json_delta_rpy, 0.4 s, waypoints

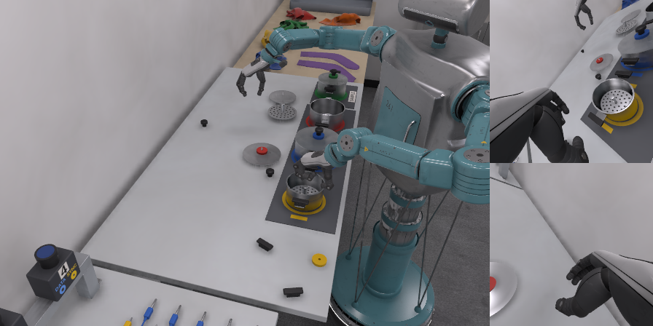R 472 -420 1047, 0 0 -100, 97 -23 0, 39, tips 15 20 125, 21 74 125, 4 74 125. L 449 125 1027, 0 -1 -100, -65 76 0, 32, tips 15 -15 108, 15 -79 109, 6 -44 75. Base. Camera 876 970 1796, -21 -77 -60, -97 26 0

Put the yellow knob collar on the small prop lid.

{"right": {"position": {"x": 0.2, "y": 0.6, "z": 0.1}, "rotation": {"roll": -0.2, "pitch": -0.5, "yaw": 0.6}, "thumb": {"thumb_x": 0.1, "thumb_y": -0.3, "thumb_z": 0.0}, "index": {"index_x": 0.0, "index_y": 0.5, "index_z": 0.0}, "middle": {"middle_x": 0.0, "middle_y": -0.2, "middle_z": -0.1}}, "left": {"position": {"x": 0.2, "y": 0.2, "z": -0.1}, "rotation": {"roll": 0.1, "pitch": 0.1, "yaw": 0.0}, "thumb": {"thumb_x": -0.1, "thumb_y": 0.5, "thumb_z": -0.6}, "index": {"index_x": -0.1, "index_y": 0.1, "index_z": -0.2}, "middle": {"middle_x": 0.1, "middle_y": 0.0, "middle_z": 0.1}}, "base": {"forward": -4.8, "left": -30.7, "turn_left": 8.8}}
